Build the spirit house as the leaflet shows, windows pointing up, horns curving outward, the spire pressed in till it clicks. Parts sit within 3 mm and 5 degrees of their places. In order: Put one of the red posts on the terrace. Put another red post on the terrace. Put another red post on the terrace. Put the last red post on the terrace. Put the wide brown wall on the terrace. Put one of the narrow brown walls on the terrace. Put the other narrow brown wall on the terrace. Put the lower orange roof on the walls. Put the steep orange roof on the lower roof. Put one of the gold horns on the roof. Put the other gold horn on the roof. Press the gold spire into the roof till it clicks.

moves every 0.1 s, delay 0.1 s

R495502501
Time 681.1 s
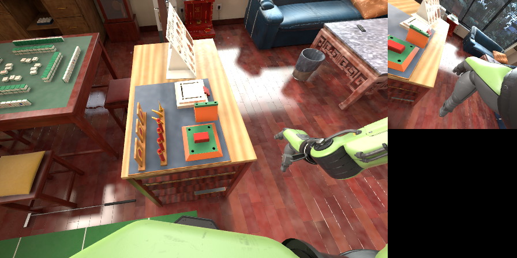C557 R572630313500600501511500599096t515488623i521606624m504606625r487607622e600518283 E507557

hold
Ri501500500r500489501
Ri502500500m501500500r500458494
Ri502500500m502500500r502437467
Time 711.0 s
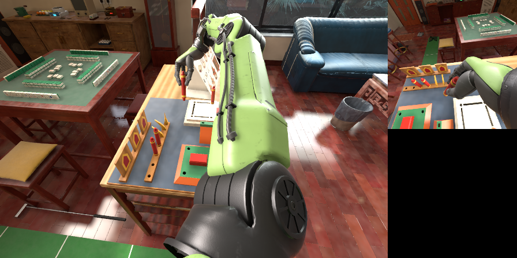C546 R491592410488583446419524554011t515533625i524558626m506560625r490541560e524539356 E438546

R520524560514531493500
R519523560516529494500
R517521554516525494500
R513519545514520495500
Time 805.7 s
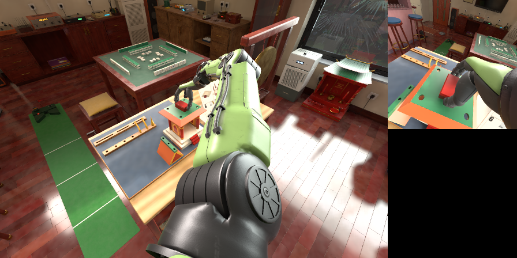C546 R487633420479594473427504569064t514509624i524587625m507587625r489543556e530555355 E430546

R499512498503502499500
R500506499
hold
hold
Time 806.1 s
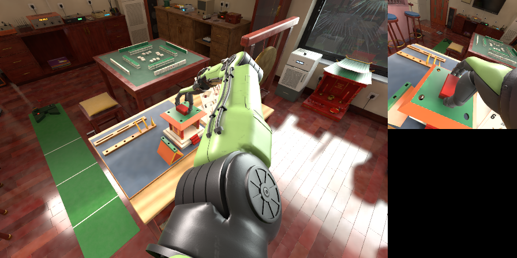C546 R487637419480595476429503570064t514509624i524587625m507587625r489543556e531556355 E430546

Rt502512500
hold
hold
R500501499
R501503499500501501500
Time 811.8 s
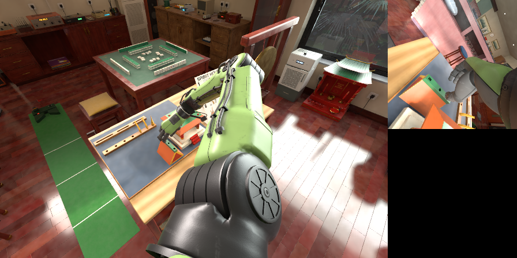C546 R470649381466593516434488426032t515523624i524570625m506570625r490540566e532556355 E430546

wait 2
R500504500e500504500
R500508500e500508500
R500510500e500510500
hold
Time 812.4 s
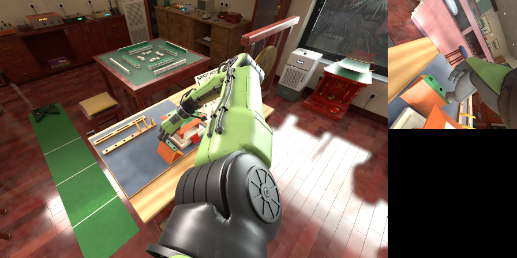C546 R470649381466593515434488426032t515523624i524570625m506570625r490540566e532556355 E430546

hold
hold
hold
hold
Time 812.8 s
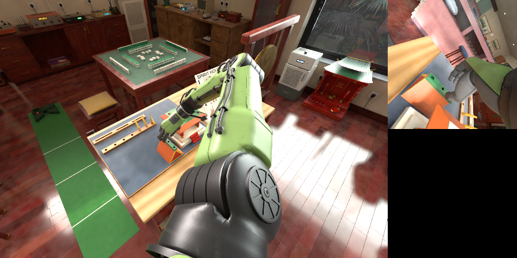C546 R470649382466593515434488426032t515523624i524570625m506570625r490540566e532556355 E430546

R500506499502502499500
R500512498504503498500
R500516497506505498500
R499517497507506498500
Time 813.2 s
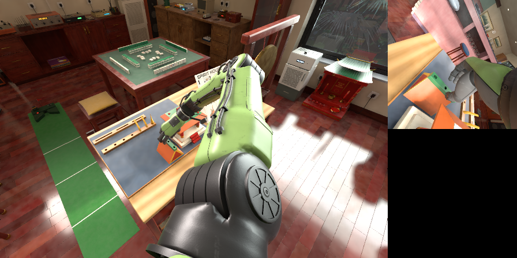C546 R470653381469592522430493428032t515523624i524570625m506570625r490540566e533557354 E430546

R500514498507505499500
R500510499506503499500
R500505499
hold
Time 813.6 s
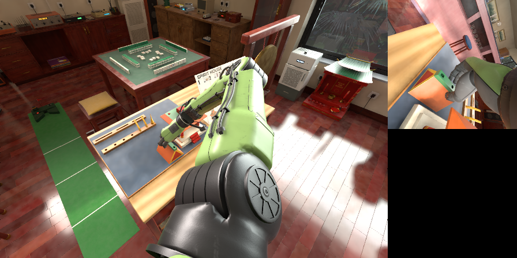C546 R470658381471591531427500432032t515523624i524570625m506570625r490540566e535559354 E430546

hold
R500500500
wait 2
Rt500504500i500495500m500496500
Rt500505500m500495500
Rt500505500i500495500m500495500
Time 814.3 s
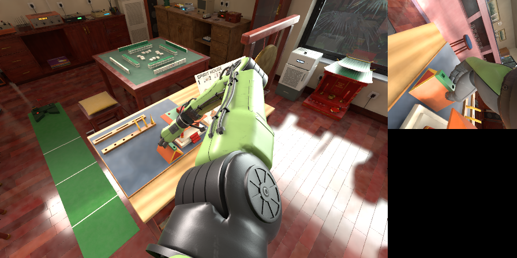C546 R470658381471591531427500432028t515525624i524568626m506568625r490540566e535559354 E430546

Rt500504500i500494500m500495500
Rt500504500i500495500m500495500
Rt500504500i500494500m500495500
Rt500504500i500499500m500495500
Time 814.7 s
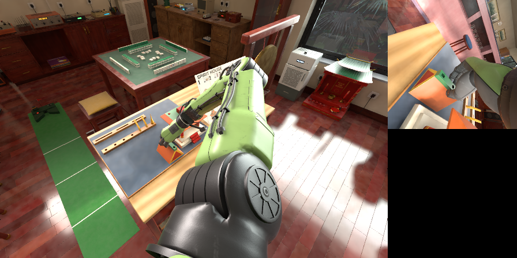C546 R470658381471591531427500432016t515530625i524561626m506562626r490540566e535559354 E430546

Rt500501500i500498500m500499500
Rt500506499i499497499m500498499
Rt501510497i499494498m500496498r500500497
Rt501513496i499494498m500495497
Rt501512496r500500497
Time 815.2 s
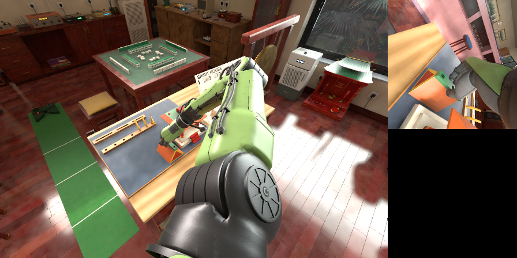C546 R470658381471591531427500432014t515531625i524560626m506561626r490540564e535559354 E430546

R499499500t501513496i499493498m500494498r500500497
R499494502498499500500
R499488505495498499500r500500497
R499480507492496499500
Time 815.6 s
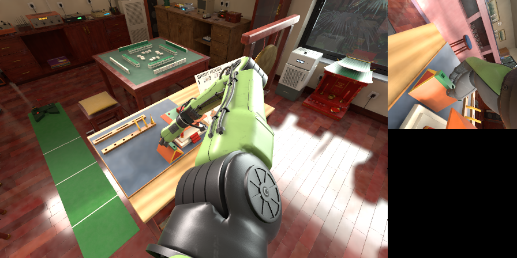C546 R470657382471591528427498431013t515532624i524560626m507561626r490540561e533557354 E430546

R499472509490495500500r500501497
R499463510488495500500
R499456511487495500500
R499447511487494500500m499493497r500501499
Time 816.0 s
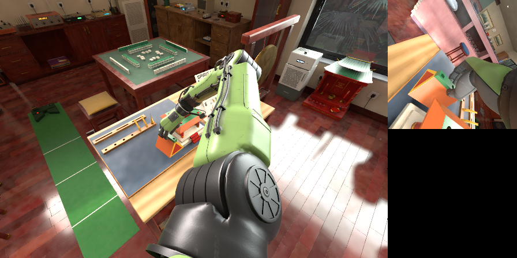C546 R470646384470595514432489428013t515532624i524560626m507561626r490541558e529554355 E430546

R499440511487494499500
R502437513490495499500
R507438515493496499500r500501499
R512441519
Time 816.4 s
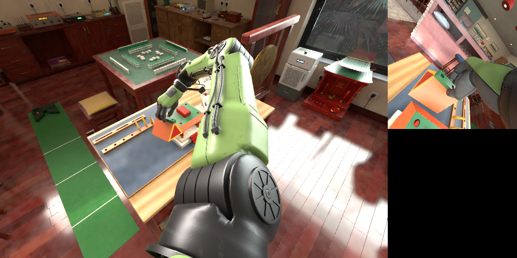C546 R469621390471596494438477425013t515532624i524560626m506560626r490542557e523547356 E430546

R516443522500499500500
R520445525504501501500
R521447526507503501500
R522450528511505501500
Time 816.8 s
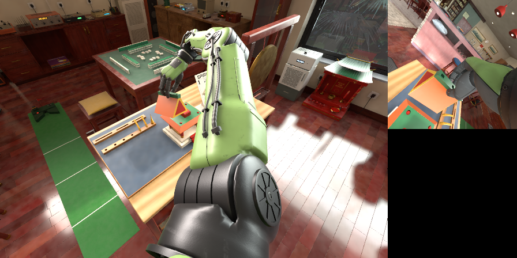C546 R477594401470595495438477425013t515532624i524560626m506560626r490543556e519541356 E430546

R521454528514506502500
R518465526514506502500
R514477522513506501500
R510491518510505501500
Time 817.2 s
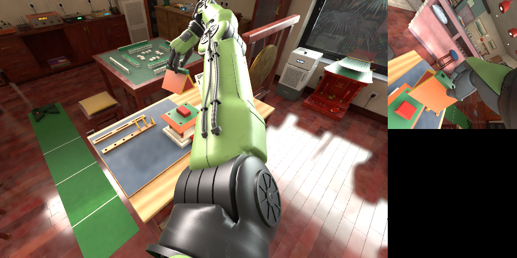C546 R485577412468594514433488427013t515532624i524560626m506560626r490543556e517539356 E430546

R506503513507503500500
R503517507503501500500
R501528503
R500541501
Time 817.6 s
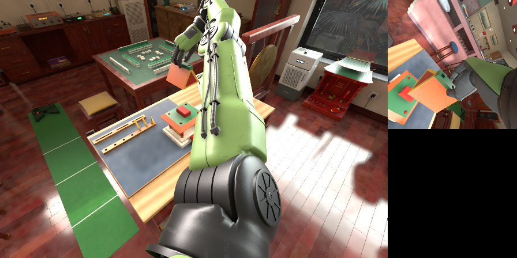C546 R488580419468591525430495429013t515532624i524560626m506560626r490543556e519541356 E430546

R500551499
R500553498501500500500
R500549498502501500500
R500539498502501500500
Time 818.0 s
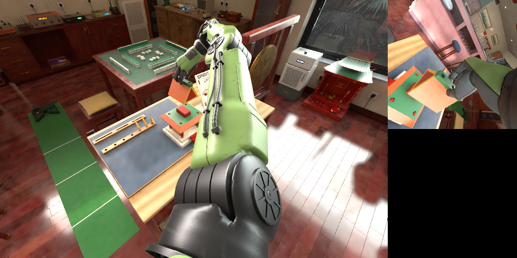C546 R488599419468591525430495429013t515532624i524560626m506560626r490543556e522546356 E430546

R500529497502501500500
R499520498502501500500
R500514498
R500507499501500500500t502512497
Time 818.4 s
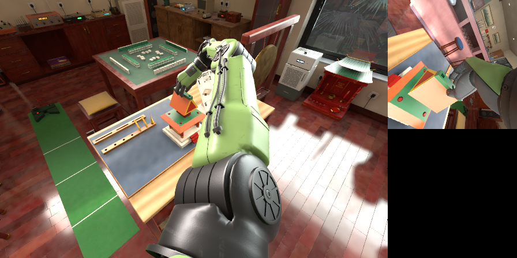C546 R487613418469591528428497430013t515532624i524560626m506560626r490543556e526550356 E430546

hold
hold
hold
hold
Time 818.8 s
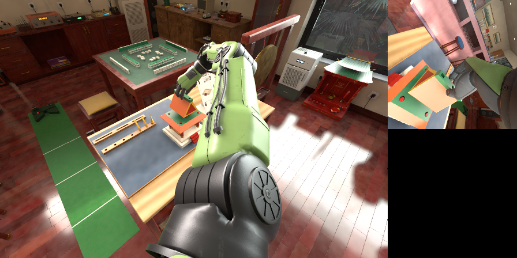C546 R488615418469590529428498430013t516531625i524560626m506560625r490543556e526551356 E430546

hold
hold
R499501499500500499500
R497503499500500498500
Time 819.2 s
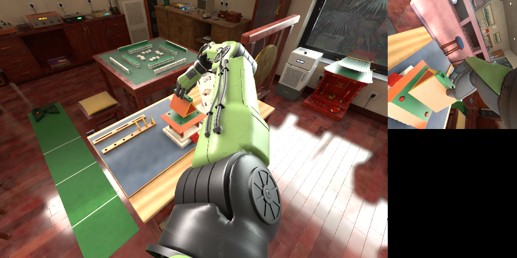C546 R488615418469590529428498430013t516531625i524560626m506560625r490543556e526550356 E430546

R497504499501500498500
R499504499
R501505499
R501505499501500501500
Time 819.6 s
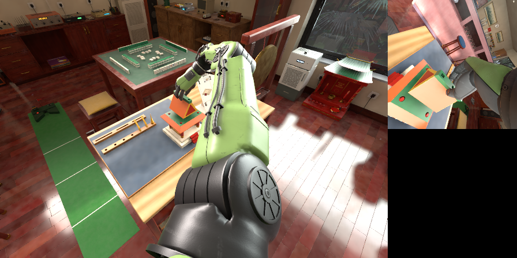C546 R487617418471591530428500430013t516531625i524560626m506560625r490543556e526550356 E430546

R501505499
R500505499501500501500
R500505499501501501500
R500505500501501501500
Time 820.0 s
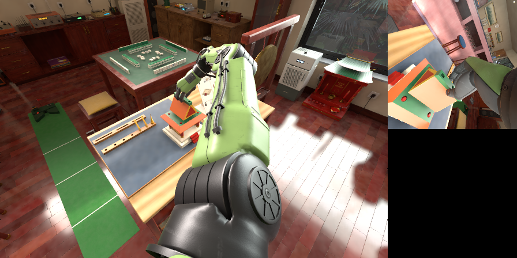C546 R487620417470590531428500430013t516531625i524560626m506560625r490543556e527551356 E430546

R501505500502500501500
R500505500502500501500
R500505499502500501500
R500504500
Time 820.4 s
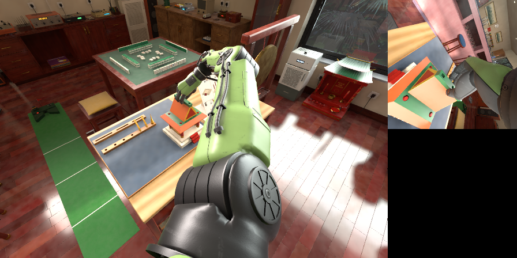C546 R487622418468589533428500431013t516531625i524560626m506560625r490543556e529553356 E430546

R500502500
hold
hold
hold
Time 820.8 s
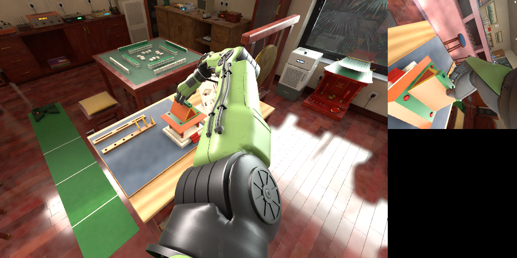C546 R487623418468589534428501431013t516531625i524560626m506560625r490543556e529553356 E430546

Rt500513496m500494498
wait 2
Rt500509498i499495499m499496498
Rt500503499i500499499m500499499
Rt500499500i500501500m500501500
R500500500t500498500i500502500m500502500
Rt500497500i500503500m500503500
Rt500496500i500505500m500505500
Rt500493500i500509500m500509500r500498505
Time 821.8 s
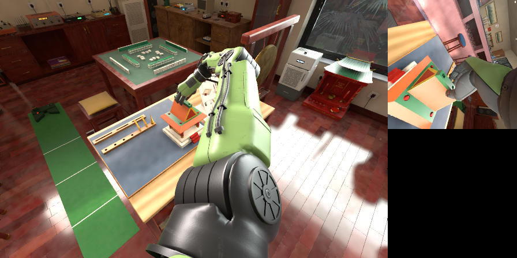C546 R487623418468588534428501431020t516528625i524563626m507563626r490543556e529553356 E430546

Rt500495500i499507500m500507500r500497506
Rr500498507
Rr500500505
Rr500500504
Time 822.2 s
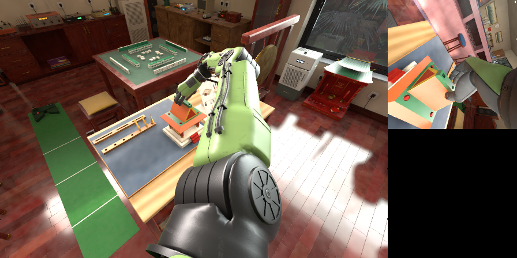C546 R487623418468588534428501431033t515523625i524571626m507571626r490540564e529553356 E430546

hold
R499498500
R500490500499499501500
R500483500498499501500
R500487500498499500500t500501500
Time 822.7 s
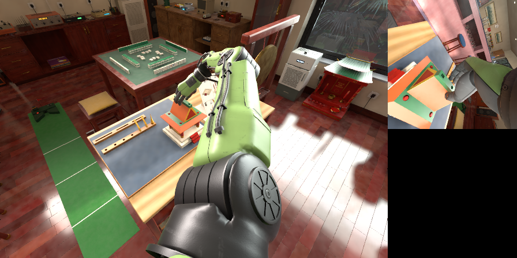C546 R487621418467589533429499430033t515523625i524571626m507571626r490540566e528552356 E430546

hold
hold
hold
Rt500498500i500502500m499499499
Rt499490501i498511502m499488492
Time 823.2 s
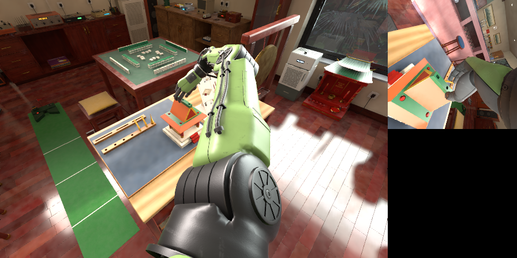C546 R487618418467589531429499430032t515524625i524571626m507571626r490540566e528552356 E430546

Rt499478501i496524501m499475474
Rt500470499i494528499m500475463
Rt500474497i494523496m501488463
Ri495512497m501499477
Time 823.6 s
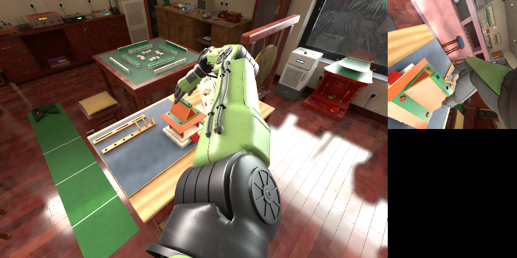C546 R487618418467589531429499430058t515498626i519598626m506544593r490540566e528552356 E430546

Rt500494498m500500488
Rm500499494
hold
hold
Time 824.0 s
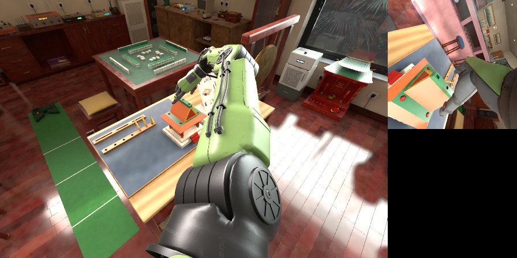C546 R487618418467589531429499430070t515488623i515604624m506544575r490540566e528552356 E430546

hold
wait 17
R500494500
R500487500499499501500
R499484500498499501500
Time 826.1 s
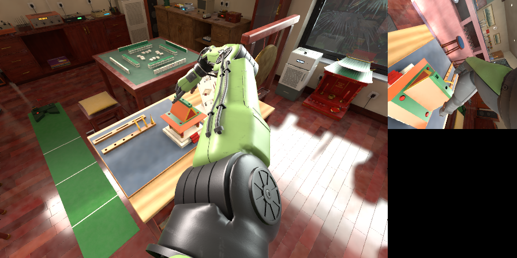C546 R487617418467589531429498429070t515488623i515604624m506544574r490540566e527551356 E430546

R500486500498499500500
R500492500
hold
hold
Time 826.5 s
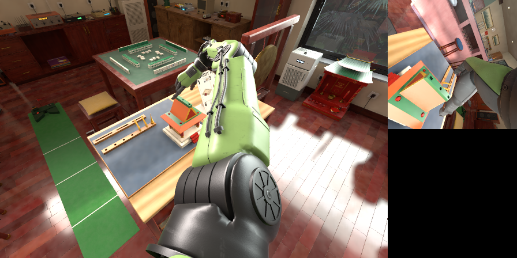C546 R487612418466590529430497429070t515488623i515604624m506544574r490540566e526550356 E430546

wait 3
B500500502
B502500508
B504500519
B507500530
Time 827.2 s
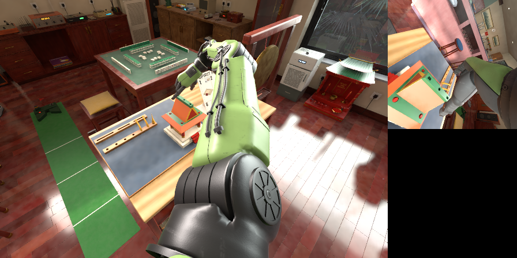C546 R487612418466589529430496429071t515488623i515604624m506544574r490540566e525550356 E430546

R496499500 B509500540
B511500549
R497500499 B513501558
B515501564
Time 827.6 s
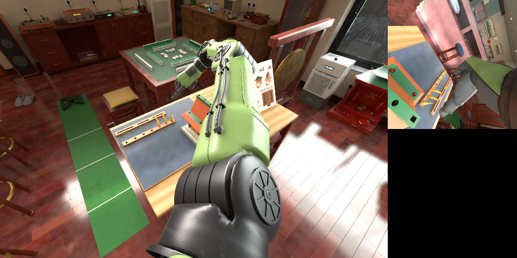C546 R487612418466590529430496429071t515488623i515604624m506544574r490540566e530550355 E430546

B516501569
B517501574
R499499499 B518501579
B518501581
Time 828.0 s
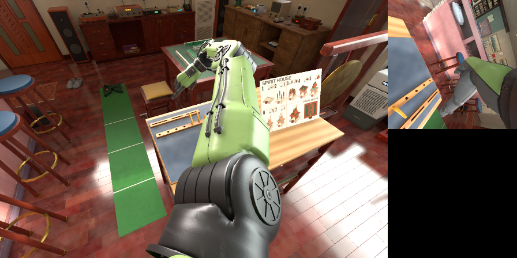C546 R486612418466590529430496429071t515488623i515604624m506544574r490540566e531550355 E430546

B518502582
B519502581
B518501578
B517501573
